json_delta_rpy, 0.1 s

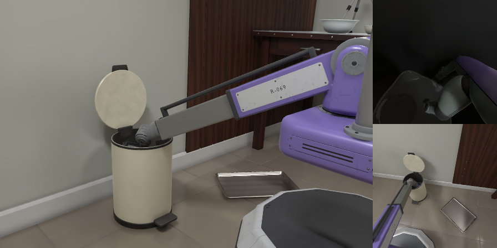R 797 87 154, -9 11 -99, 60 -79 -14, 29, tips 16 24 122, 21 71 123, 4 64 123, -12 64 120, -28 68 108. Camera -247 886 787, 68 -67 -29, -69 -72 3

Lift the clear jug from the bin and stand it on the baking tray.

{"arm": {"position": {"x": 0.1, "y": -0.4, "z": 0.0}, "grip": 0.20, "thumb": {"thumb_x": -0.5, "thumb_y": 1.4, "thumb_z": 0.0}, "index": {"index_x": 0.0, "index_y": -2.2, "index_z": 0.0}, "middle": {"middle_x": 0.0, "middle_y": -1.5, "middle_z": 0.0}, "ring": {"ring_x": 0.0, "ring_y": -1.8, "ring_z": 0.0}, "little": {"little_x": -0.1, "little_y": -1.0, "little_z": 0.1}}}
